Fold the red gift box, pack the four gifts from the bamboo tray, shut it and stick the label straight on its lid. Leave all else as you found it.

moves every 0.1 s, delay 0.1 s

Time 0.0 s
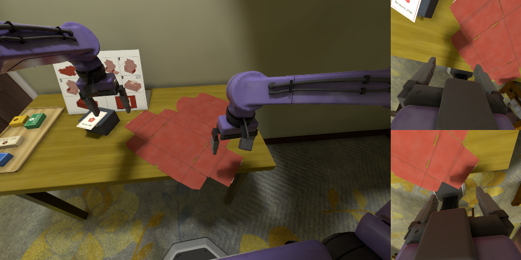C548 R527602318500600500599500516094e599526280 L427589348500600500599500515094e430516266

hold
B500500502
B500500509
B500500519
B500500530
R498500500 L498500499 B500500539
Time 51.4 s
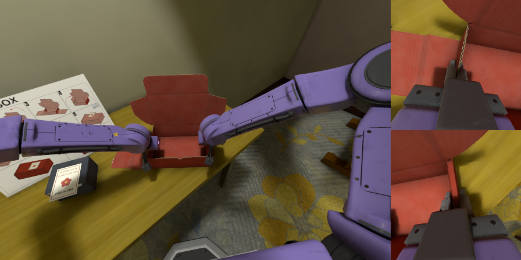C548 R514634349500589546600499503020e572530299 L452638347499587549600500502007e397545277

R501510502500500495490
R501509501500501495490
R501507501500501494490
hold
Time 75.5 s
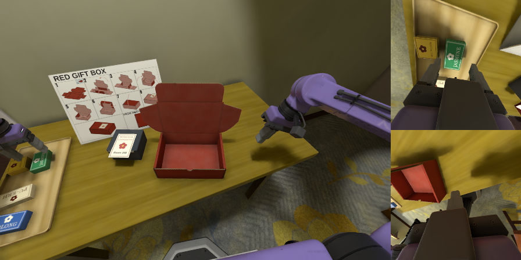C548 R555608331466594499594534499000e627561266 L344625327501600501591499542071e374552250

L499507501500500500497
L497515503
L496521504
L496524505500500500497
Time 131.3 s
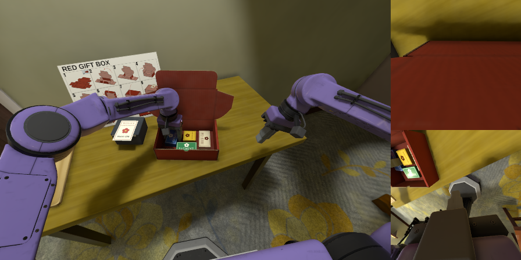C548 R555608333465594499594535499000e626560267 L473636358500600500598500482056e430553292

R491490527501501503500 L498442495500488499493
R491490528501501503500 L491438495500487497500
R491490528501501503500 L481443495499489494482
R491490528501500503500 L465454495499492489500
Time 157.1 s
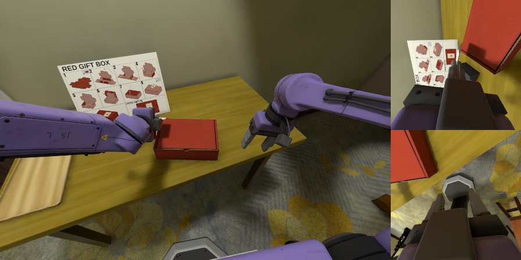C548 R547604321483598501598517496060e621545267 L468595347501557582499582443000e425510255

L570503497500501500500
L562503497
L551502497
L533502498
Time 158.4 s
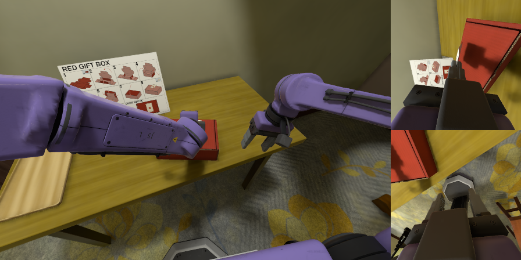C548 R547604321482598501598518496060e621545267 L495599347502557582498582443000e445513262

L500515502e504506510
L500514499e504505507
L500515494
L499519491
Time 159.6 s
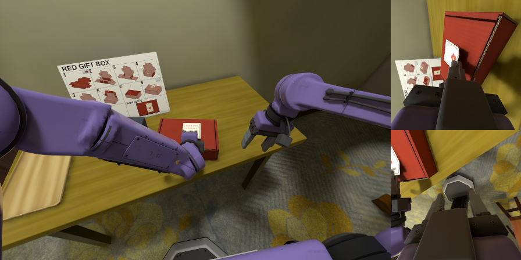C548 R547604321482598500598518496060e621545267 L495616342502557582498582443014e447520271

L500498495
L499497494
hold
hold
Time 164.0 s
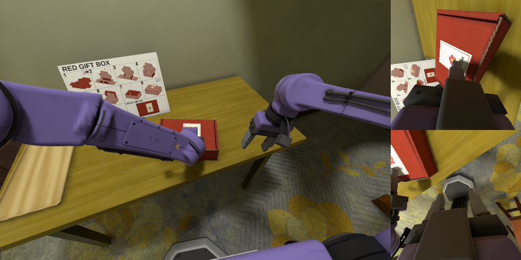C548 R547604321482598501598518496060e621545267 L495618343502569572498572431000e443521272

L493493498499500500510
L484485496497500500523
L473474494495500500500
L464467493493500500514e456483477
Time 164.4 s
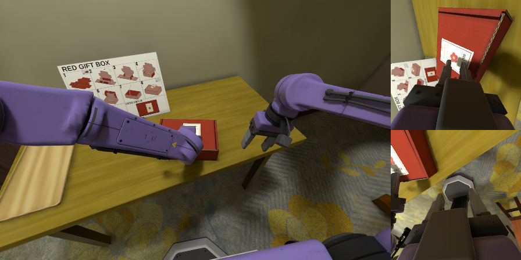C548 R547604321482598500598518496060e621546267 L492615343502571570498570429023e439518270

L459462492492500500500e448485474
L457460491491500500515e443489472
L456459491491500500500e442494472
L457459491491500500508e444498472
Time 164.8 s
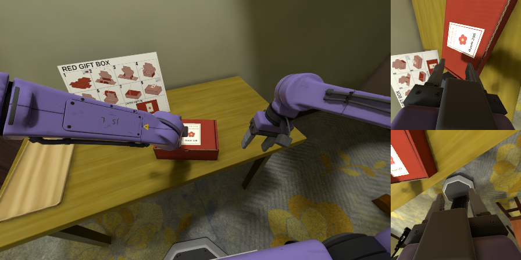C548 R547604321482598501598518496060e621545267 L479603340502577564498564423052e423514261

L462464492492500500500e452502476
L469470493493500501500e462503480
L479481495
hold
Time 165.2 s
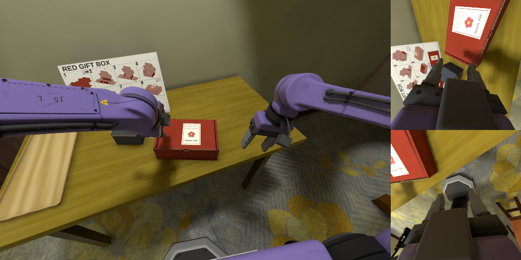C548 R547604321482598501598518496060e621546267 L469593338502581558498558419060e410515255

hold
hold
hold
hold
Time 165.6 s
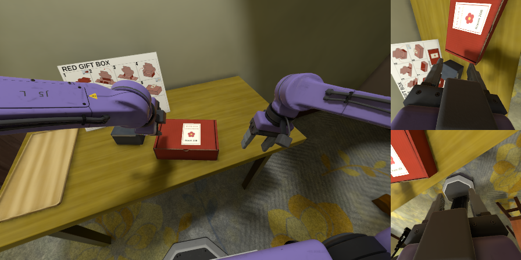C548 R547604321482598501598518496060e621545267 L467592338501582557497557418060e409515254

hold
hold
hold
hold
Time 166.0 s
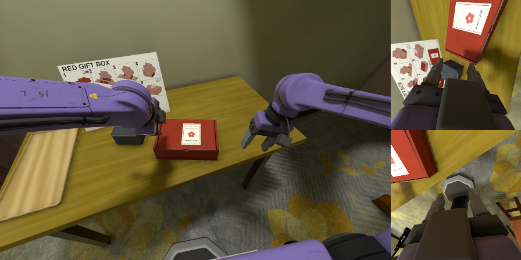C548 R547604321482598501598518496060e621545267 L467592338501582557498557418060e409515254

hold
hold
hold
hold
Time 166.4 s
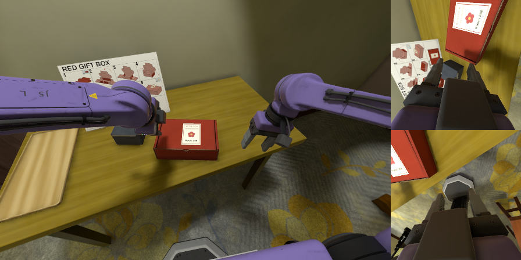C548 R547604321482598501598518496060e621545267 L467592338501582557498557418060e409515254

done
